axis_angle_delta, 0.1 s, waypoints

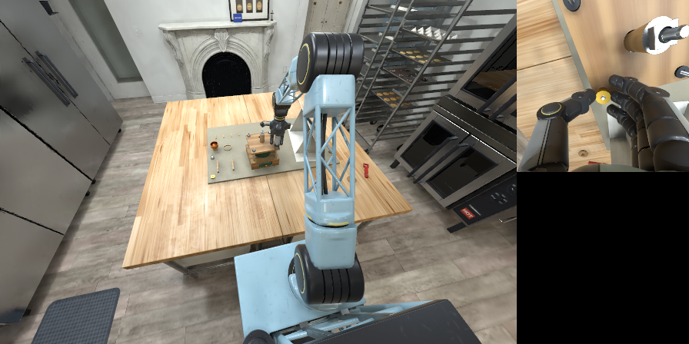R 772 -99 1088, 1 1 -100, 95 -31 0, 23, tips 0 -24 176, 30 18 177, 0 22 179, -30 19 178. Base. Camera 15 186 1791, 62 -14 -77, -22 -98 0

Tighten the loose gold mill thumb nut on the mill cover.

position: 0.1 0.2 -0.1; rotation: 0.00 0.01 -1.00 35.6; gripper: 0.8; thumb: 0.0 0.3 -0.1; index: 0.0 -0.1 0.0; middle: 0.0 -0.6 -0.2; ring: 0.0 0.0 0.0
